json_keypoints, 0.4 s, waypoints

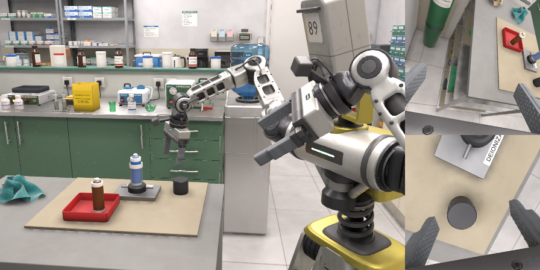R 252 -585 155, 13 -15 -98, 7 -98 16, 89. L 383 111 416, 49 -63 -60, -61 -74 28, 110. Base. Camera 796 627 603, -47 -84 -27, -88 48 0
{"right": {"points": [237.0, -567.1, 272.3, 248.7, -531.6, 145.9, 256.0, -639.0, 163.5]}, "left": {"points": [324.6, 186.3, 488.7, 343.5, 62.4, 434.5, 423.1, 158.6, 398.3]}, "base": [0.0, 0.0, 0.000]}

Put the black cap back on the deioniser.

{"right": {"points": [224.7, -573.9, 210.4, 197.2, -526.8, 90.4, 252.5, -620.8, 90.4]}, "left": {"points": [324.9, 186.1, 488.6, 343.8, 62.3, 434.4, 423.4, 158.5, 398.3]}, "base": [-0.1, 0.0, 0.000]}
